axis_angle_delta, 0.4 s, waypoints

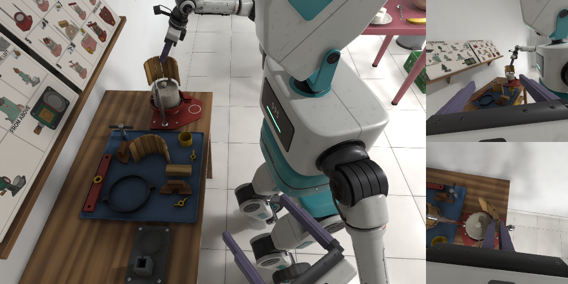R 410 -561 238, 44 -13 -89, -28 -96 0, 10. L 291 280 416, 35 -93 -7, -94 -35 -3, 128. Base. Camera 410 475 918, -12 -62 -78, -98 22 -2

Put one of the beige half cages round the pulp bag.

right position: 0.0 0.0 -3.5; rotation: 0.67 -0.74 0.06 0.1; gripper: 0.0
left position: 0.0 0.0 0.0; rotation: -0.21 -0.12 0.97 0.1
base: 0.0 0.0 0.0
